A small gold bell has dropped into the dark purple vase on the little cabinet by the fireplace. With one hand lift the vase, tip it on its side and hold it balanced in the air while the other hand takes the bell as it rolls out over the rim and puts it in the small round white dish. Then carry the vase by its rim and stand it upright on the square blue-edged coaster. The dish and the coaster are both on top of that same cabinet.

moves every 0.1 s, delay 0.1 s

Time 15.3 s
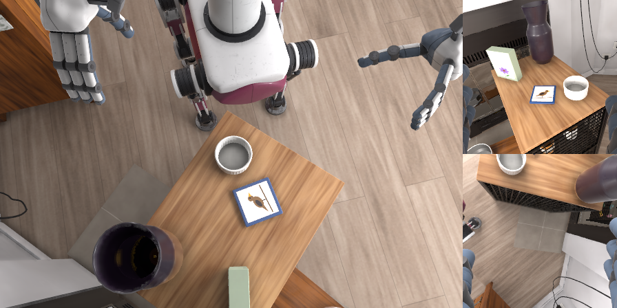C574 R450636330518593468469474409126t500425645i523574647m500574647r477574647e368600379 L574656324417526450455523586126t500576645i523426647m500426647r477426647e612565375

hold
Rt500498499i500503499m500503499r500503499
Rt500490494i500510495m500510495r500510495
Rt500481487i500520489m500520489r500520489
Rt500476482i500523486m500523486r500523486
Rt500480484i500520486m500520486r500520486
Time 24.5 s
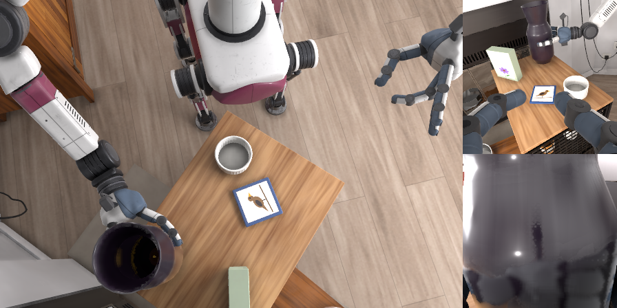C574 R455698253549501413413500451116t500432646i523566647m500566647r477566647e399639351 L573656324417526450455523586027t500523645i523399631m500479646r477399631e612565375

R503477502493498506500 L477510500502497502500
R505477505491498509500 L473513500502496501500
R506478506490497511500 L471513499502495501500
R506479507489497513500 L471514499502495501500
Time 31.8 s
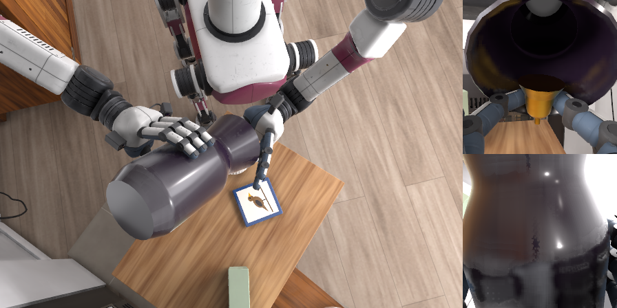C574 R480655288577500436539420546116t500430645i523563648m500563647r477563647e377618365 L499684303433469433428506569023t500521645i523416643m500480646r477416643e573633357

R490504490507500495500 L505498507502500498500
R487505490508500493500 L505500507504500497500
R485505491509500492500 L505504507507500494500t500494498i500502501r500502501
R485504494510500492500 L504509506510499491500
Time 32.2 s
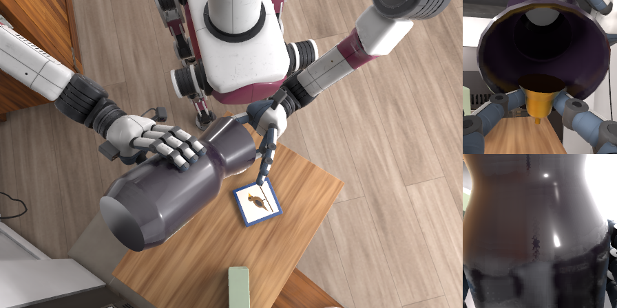C574 R476657285577500436532414539116t500430645i523563648m500563647r477563647e377618365 L501684305432473432428505570023t500521645i523416643m500481646r477416643e576630356

R485503497511500492500 L502512504512499489500
R484502500511500491500t500531505i500489502m500488502 L500514504514500488500
R484502501510500491500 L500514503515500488500
R485502502510500492500 L500513503515500487500t500493498i500501500m500511497r500501500
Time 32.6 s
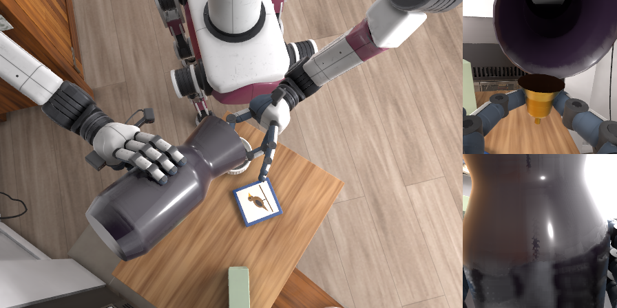C574 R470660283577500436520405525116t500430645i523563648m500563647r477563647e376617366 L502689307430495429428504570023t500521645i523418644m500480646r477418644e578622354

R487502503509499493500 L499512503515500487500
R489503505509499493500 L499511504515499487500i500501500r500501500
R491503506509500493500 L499511504515499487500t500494498i500503501m500509497r500503501
R493503507508500493500 L498511503515500487500t500493498m500510497
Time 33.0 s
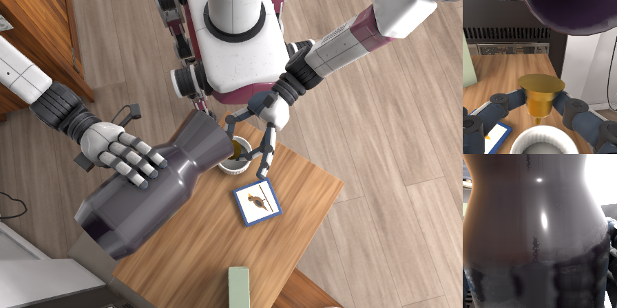C574 R464661284578500437509401511116t500430645i523563648m500563647r477563647e374615368 L502695308432523430428503570023t500521645i523419644m500481647r477419644e577611353

R494502507507500494500 L498511503515500487500
R495502507506500496500 L498511503515499487500t500494498m500509497
R496500505504500497500 L498511503515499487500
R498499503502499498500 L499510503514499487500
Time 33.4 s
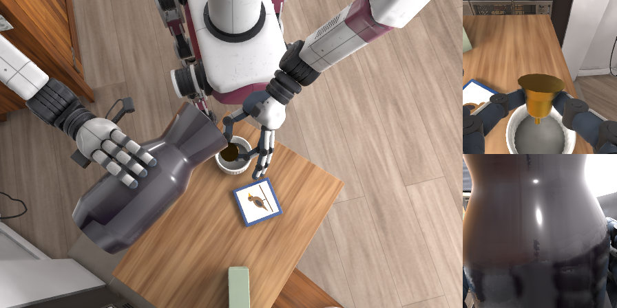C574 R461663287577500437500400499116t500430645i523563648m500563647r477563647e373615370 L501701309440550437428501570023t500521645i523422645m500481647r477422645e571601352

R499499501 L499509502513499488500
R500499501500500500500 L498508502511500490500e483489501
L499506501508500493500
L500504501506500496500
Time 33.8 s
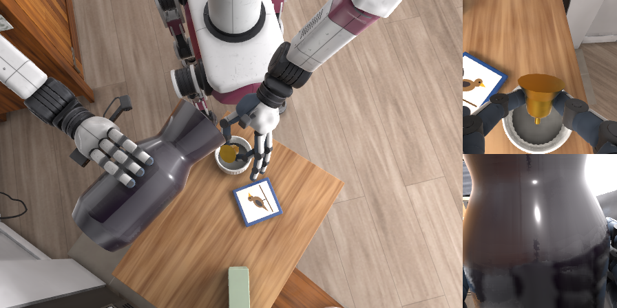C574 R461664288578500437498400497116t500430645i523563648m500563647r477563647e373614371 L501706311451570448428501569023t500521645i523422645m500481647r477422645e562593352

L500501500
hold
hold
L500503501
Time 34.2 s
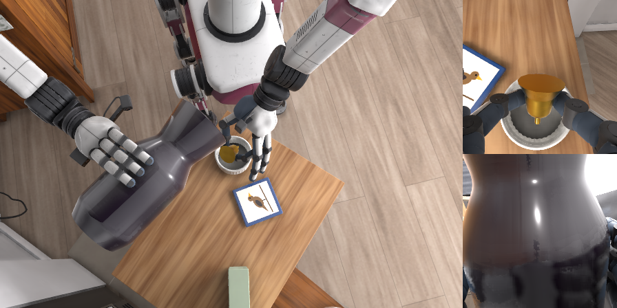C574 R461664288578500437498400497116t500430645i523563648m500563647r477563647e373615371 L501707311453574452428500569023t500521645i523422645m500481647r477422645e560592352

L500507501e502508499
L500511500e504513499
L500513500e505515499
L500514501e503515499
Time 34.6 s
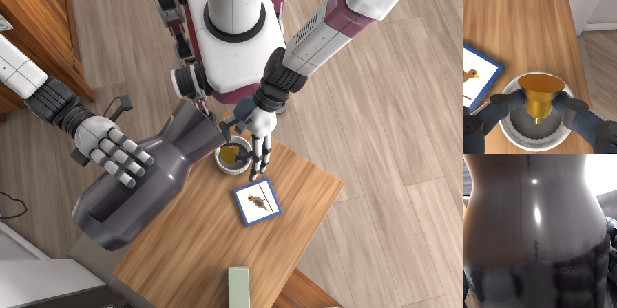C574 R461664288578500437498400497116t500430645i523563648m500563647r477563647e373614371 L501710311453574452428500569023t500521645i523422645m500481647r477422645e560595352

L500513501e502514499
L500509500e501509500
L500506500t500495498m500507498e500506500
Lt500498499m500502499e500503500
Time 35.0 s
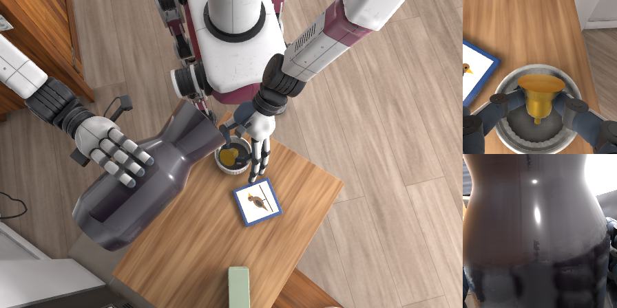C574 R461664288578500437498400497116t500430645i523563648m500563647r477563647e373614371 L500715311453574452428500569023t500521645i523422645m500481647r477422645e561601352

Lt500501500m500499500
Lt500502500m500498500
Lt500504500m500497500
Lt500505500m500496500
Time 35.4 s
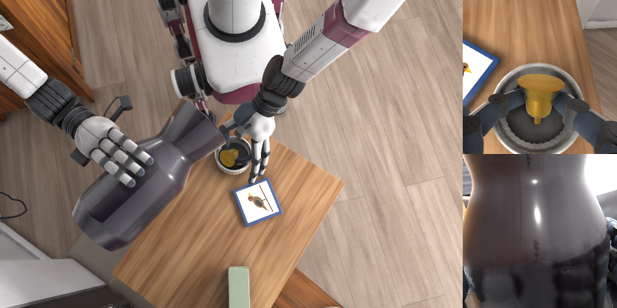C574 R461664288578500437498400497116t500430645i523563648m500563647r477563647e373614371 L500716311453574452428500569026t500522645i523422645m500479647r477422645e561602352

R500498500 Lt500504500m500496500
Lt500502500m500496500
L501499501
L502496502m500497500
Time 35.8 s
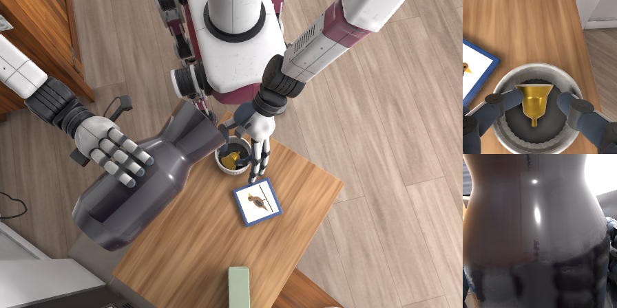C574 R461664288578500437498400497116t500430645i523563648m500563647r477563647e373614371 L500716311453574452428500569033t500526645i523422645m500476647r477422645e561601352

L504491504t500503500i500493497m500495500r500493497
L507484507i500485491m500497500r500485491
L509479510t500505500i500484490m500497500r500484490
L511475513t500509500i500487491m500493500r500487491
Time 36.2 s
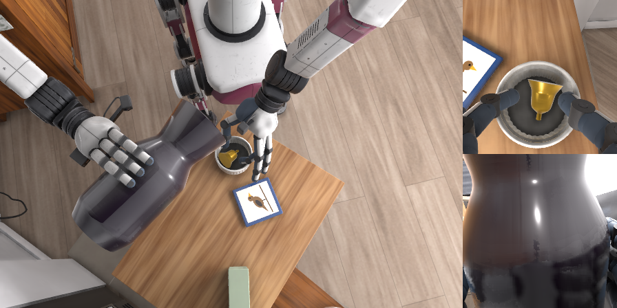C574 R461664288578500437498400497116t500430645i523563648m500563647r477563647e373614371 L502712312453574452428500569039t500528645i523416642m500472647r477416642e563598352

L512473513t500505500i500490493m500497500r500490493
L509477511t500509500m500492500
L506485507i500495496r500495496
L503493504i500496497r500496497
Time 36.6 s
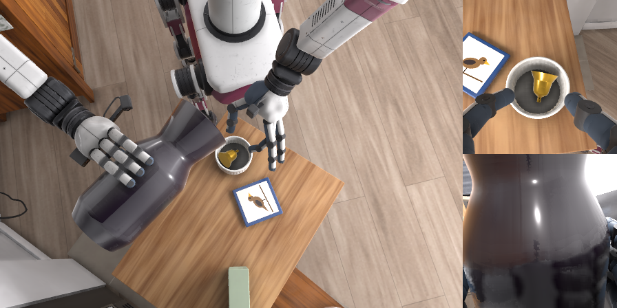C574 R461664288578500437498400497116t500430645i523563648m500563647r477563647e373614371 L507702317453574452428500569050t500534645i523401632m500467647r477401632e567587353

hold
Rt500532505
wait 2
Lt500506502i500504503m500494501r500504503
Lt500516503i500513509m500486502r500513509
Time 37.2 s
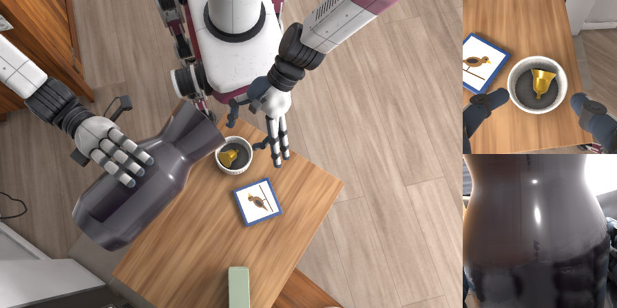C574 R461664288578500437498400497116t500430645i523563648m500563647r477563647e373614371 L507700318453574452428500569059t500539645i523397629m500462647r477397629e568585353

Lt500529502i500518513m500473502r500518513
Lt500528500i500523514m500473500r500523514
Lt500524497i500518510r500518510
Lt500512497m500488497
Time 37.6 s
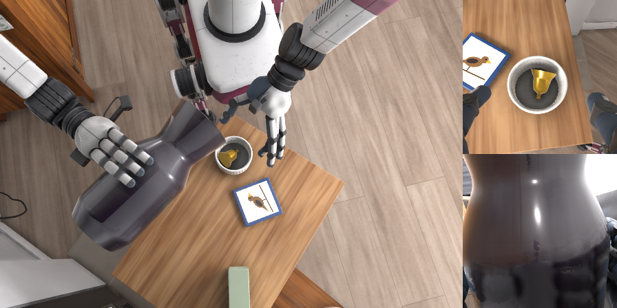C574 R461664288578500437498400497116t500430645i523563648m500563647r477563647e373614371 L507700318453574452428500569106t500563648i523414641m500438649r477414641e568585353

Lt500507498m500493498
hold
L500498500500500499500t500498499i500505500m500503499r500505500
R502499500503499498500 L501494501498502498500t500489500i500513500m500512500r500513500
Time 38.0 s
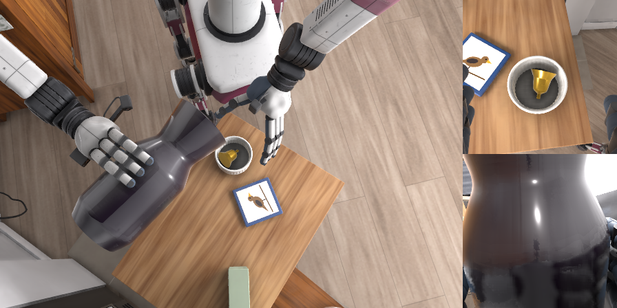C574 R461664288578500437498400497116t500430645i523563648m500563647r477563647e373614371 L507700318453574452428500569126t500575645i523425647m500427647r477425647e568585353

R503500500506498497500 L502488502496505496500
R505502500510497495500 L504481502494507495500t500490499i500510499m500511499r500510499
R506503499513496493500 L505476503492509493500t500493499i500511499m500511499r500511499
R508504499515495492500 L505472503491511492500t500493500i500511500m500511500r500511500
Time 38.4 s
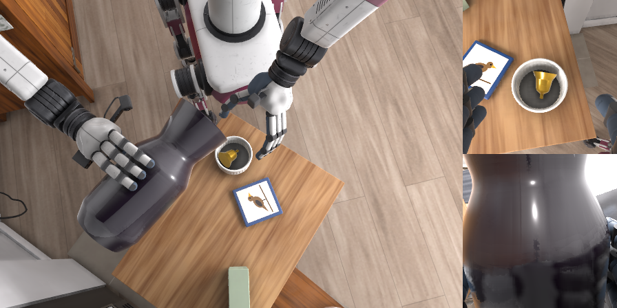C574 R462665288579502439493401488116t500430645i523563648m500563647r477563647e374614369 L508695319454574451432507573108t500565646i523438647m500439647r477438647e566579355

R509504499516494492500e505502492 L505470503491512491500t500494499i500512500m500513500r500512500
R508504499516494492500 L506469503490513491500t500493499i500513500m500513500r500513500
R508504499516495492500 L506469503490513491500t500492499i500512500m500512500r500512500
R508504499516495492500 L506469503490512491500t500491500i500512500m500512500r500512500
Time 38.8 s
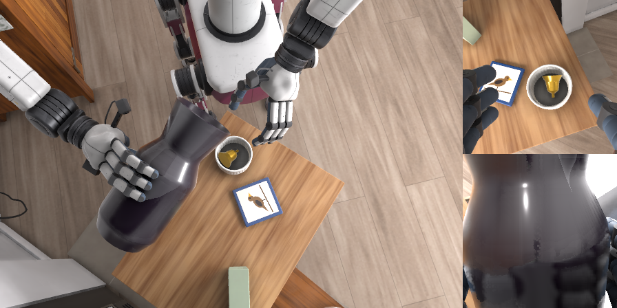C574 R465667287585505447483408465116t500430645i523563648m500564647r477563647e376615366 L511683320454572448448525581086t500557645i523452647m500454646r477452647e562566360

R508505499517495492500 L506470503490512491500t500490500i500512500m500512500r500512500
R508505499517495492500 L505470503490512491500t500490500i500506500m500505500r500506500
R509505499516495492500 L505469503491512491500t500489500i500505500m500505500r500505500
R509504499516495492500 L506469504491513491500t500489500i500504500r500504500
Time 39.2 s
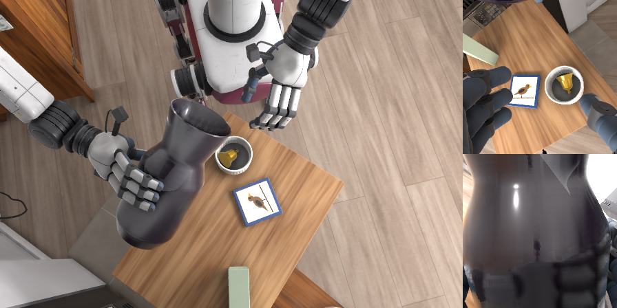C574 R469670287589506455476422442116t500430645i523563648m500564647r477564647e380615360 L513670321454570446467543584064t500548645i523465647m500466646r477465647e560553367

R508505499516494492500 L505469503490513492500t500488500e497475521
R508505498517494492500 L503470500490512492500t500497500m500502500e495477521
R508505499517495492500 L499471496490512491500t500490498i500507499m500507499r500507499
R508505499516495491500 L494473491490512491500t500499500i500501500m500501500r500501500
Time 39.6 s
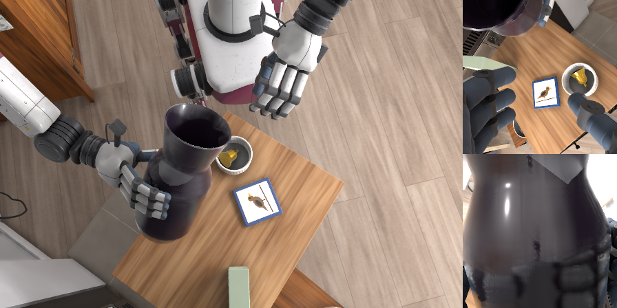C574 R473673286593505464473442423116t500431645i523564647m500564647r477564647e385615354 L515657322453568444489558581050t500537645i523469647m500468646r477469647e558542376

R509505499516495491500e514508488 L489474486490512491500t500490498i500504499m500504499r500504499e503490511
R509505499517495492500e514509489 L484475482490513491500t500499501i500497501m500497501r500497501
R509505499517495492500 L482475479490512492500
R509504499516495492500 L481477478490512492500
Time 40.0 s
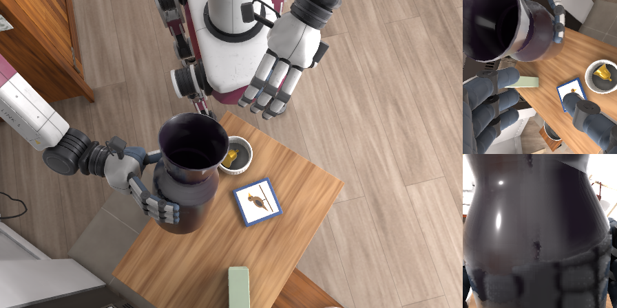C574 R476676286596500472474466410116t500431645i523564647m500565647r477565647e391618349 L511646316452566443511569571041t500531644i523472646m500472646r477472646e558537382

R508505499516495492500m500485502r500485502 L481481478491512492500i500499500m500499500r500499500
R508505498514496492500 L480487477492510492500
R507504499512496493500 L479493476492509493500
R504502500509497496500 L478501476493507495500
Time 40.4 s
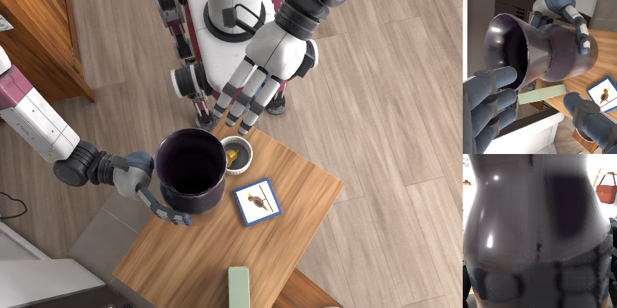C574 R480678285597494478478491403116t500432646i523565647m500565647r477565647e398622344 L502638306450565442531576558046t500533645i523469647m500469647r477469647e556537382

R503500499506498497500 L480507478495506496500
L488507487e505514485
L496502495e518509489
Le519506492
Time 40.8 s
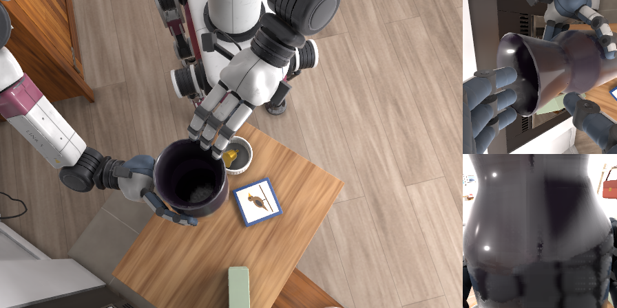C574 R481679285598491481481502402116t500432646i523565647m500566647r477566646e402624342 L494640298449564442540577549046t500533645i523469647m500469647r477469647e553543376

Rt500529504i500486502m500483503r500483503 Le518504494
Le516505494
Le515506494
Le515505495
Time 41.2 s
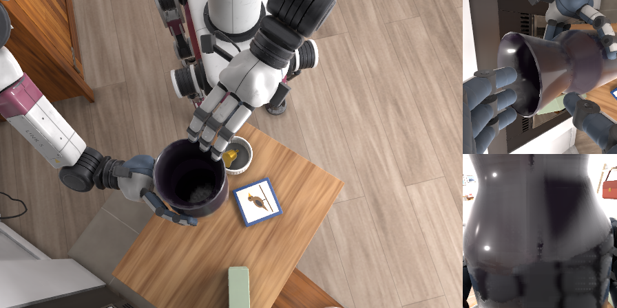C574 R481679285598491481481501402116t500433646i523565647m500566647r477566646e401624342 L494640298449563442540577549046t500533645i523469647m500469647r477469647e561545373

L498503499499501500500t500495500i500505500m500505500r500505500
L494511494498502499500
R500499501 L492518491t500495500i500505500m500505500r500505500
L494519493499501499500t500495500i500505500m500505500r500505500
